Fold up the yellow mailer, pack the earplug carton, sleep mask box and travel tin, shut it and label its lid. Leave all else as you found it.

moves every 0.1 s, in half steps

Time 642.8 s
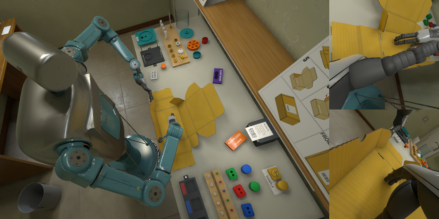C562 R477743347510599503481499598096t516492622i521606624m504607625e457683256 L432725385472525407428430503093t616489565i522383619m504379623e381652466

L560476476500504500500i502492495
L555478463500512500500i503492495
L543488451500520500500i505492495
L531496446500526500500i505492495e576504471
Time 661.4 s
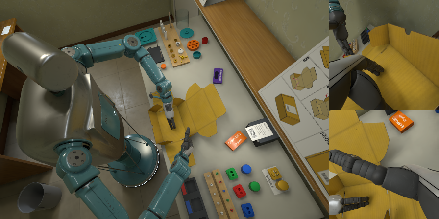C562 R485719320454540580573568507095t616511565i523618619m504624622e449661223 L472743360502600498475502597096t516510622i521394624m504393625e428662434

R459492428496506524500t453482547i498477506m500472503 L477490487505496504500m498499501
R447490409495508529500t424487552i499480505m500476502 L460490468505494504500t500501501
R446490410495508529500t418500532i500490500m500489500 L446496453504492502500t499503501m501501500e519476483
R450494412495510529500i500496500m500495500 L442504454501494502500t499503500m502501499e509496488
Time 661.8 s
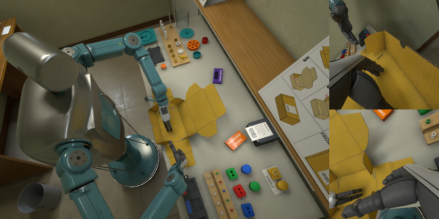C562 R475717303452534581559581501085t542494623i521594626m504595625e439653213 L464742354500600501472500596096t516510623i521394624m502392626e430657432

R451500414493514531500t473507502i500496500m500495500 L445504462498494501500e495518496
R453518420486526534500i500496500m500495500 L449502474t500501500
R455536429477540533500t498505500 L454500483500498500500
R460554435470554533500i500498500m500499500 L456502486
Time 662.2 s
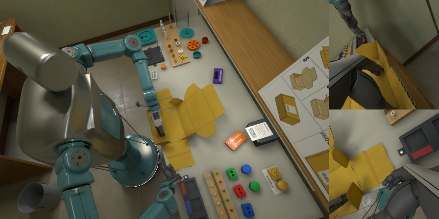C562 R466720287461532586537591484073t515502625i521589625m504589625e429644207 L453742348500600500469500595096t515512623i521394624m504393625e428662433

R467558444469558532500t500516500i500491500m500495499 L457502487
R481540466479538522500t500501500i500499500m500499500 L456500489500498500500
R493516488i500502500m500501500 L464500493
L503496513
